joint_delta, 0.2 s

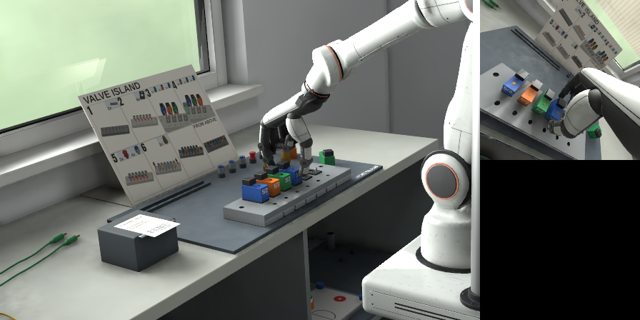R joints 8 -18 135 -2 28 -21, 508 -41 80, 3 -7 -100, 100 1 2, 44, tips 22 21 176, 22 111 178, 9 61 101, -14 58 87, -31 56 79. Torso joints 403. Base. Camera -564 1422 656, 61 -74 -29, -78 -62 -8

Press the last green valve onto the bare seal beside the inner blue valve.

R500492491488520503501t500501500i500500500m500501503r500500503l500500502 B500500500
